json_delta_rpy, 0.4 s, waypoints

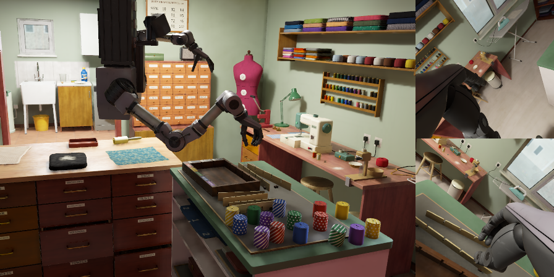R 651 -290 1106, 2 1 -100, 92 39 2, 19, tips 15 30 125, 22 64 125, 5 64 125, -12 65 122, -32 65 109. L 416 414 1378, 0 0 -100, -100 0 0, 96, tips 15 12 123, 26 -105 124, 5 -106 125, -16 -106 122, -40 -102 103. Base. Camera 443 -2006 1545, 1 97 -24, 100 0 3

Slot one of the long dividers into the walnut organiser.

{"right": {"position": {"x": -0.4, "y": 0.2, "z": -0.2}, "rotation": {"roll": 0.1, "pitch": -0.1, "yaw": 0.0}, "thumb": {"thumb_x": 0.1, "thumb_y": 0.0, "thumb_z": 0.0}, "index": {"index_x": -0.1, "index_y": -0.1, "index_z": -0.3}, "middle": {"middle_x": 0.0, "middle_y": 0.5, "middle_z": 0.0}, "ring": {"ring_x": -0.4, "ring_y": 0.1, "ring_z": 0.0}, "little": {"little_x": 0.3, "little_y": 0.4, "little_z": 0.0}}, "left": {"position": {"x": -0.2, "y": 0.1, "z": 0.0}, "rotation": {"roll": 0.2, "pitch": 0.1, "yaw": 0.0}}, "base": {"forward": 4.6, "left": -9.7, "turn_left": 5.6}}
